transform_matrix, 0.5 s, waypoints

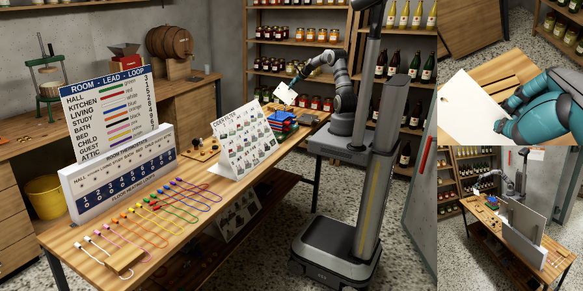R 524 -303 190, 35 58 -74, 54 -77 -35, 0, tips 13 34 103, 18 44 105, 3 45 105. Base. Camera -398 1676 823, 55 -71 -44, -80 -60 -4
matrix: 0.766 0.537 0.352 0.524 0.274 -0.769 0.577 -0.303 0.581 -0.346 -0.737 0.190; gripper: 0.000; thumb: 0.013 0.034 0.103; index: 0.018 0.044 0.105; middle: 0.003 0.045 0.105
base: 0.000 0.000 0.000

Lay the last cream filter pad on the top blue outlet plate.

matrix: 0.664 0.129 0.737 0.500 -0.494 -0.665 0.561 -0.279 0.562 -0.736 -0.377 0.210; thumb: 0.016 0.059 0.090; index: 0.016 0.026 0.096; middle: 0.004 0.034 0.100
